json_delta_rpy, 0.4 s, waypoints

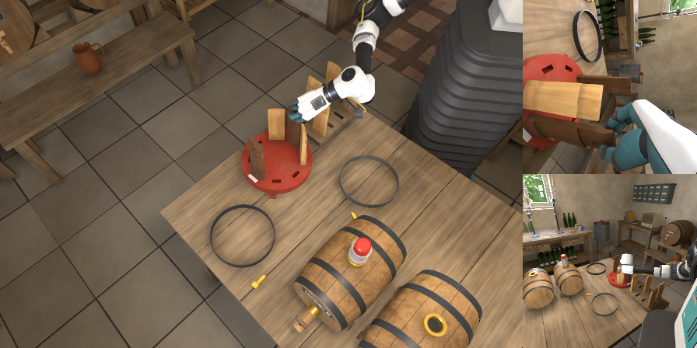R 325 -643 971, -39 -59 -71, 84 -54 -2, 9, tips 15 33 125, 24 58 126, 7 57 125, -10 43 56, -22 42 51. Base. Camera 1128 -551 1909, -50 -14 -85, -20 98 -5

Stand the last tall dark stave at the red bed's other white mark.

{"arm": {"position": {"x": -0.9, "y": 0.1, "z": -0.7}, "rotation": {"roll": 0.1, "pitch": 0.0, "yaw": 0.0}, "grip": 0.28, "thumb": {"thumb_x": -0.1, "thumb_y": -7.9, "thumb_z": 0.0}, "index": {"index_x": -0.1, "index_y": 9.1, "index_z": -0.2}, "middle": {"middle_x": -0.1, "middle_y": 10.1, "middle_z": -0.1}, "ring": {"ring_x": 0.0, "ring_y": -1.5, "ring_z": 3.5}, "little": {"little_x": 0.0, "little_y": -1.5, "little_z": 3.5}}, "base": {"forward": 0.0, "left": -0.1, "turn_left": 0.0}}
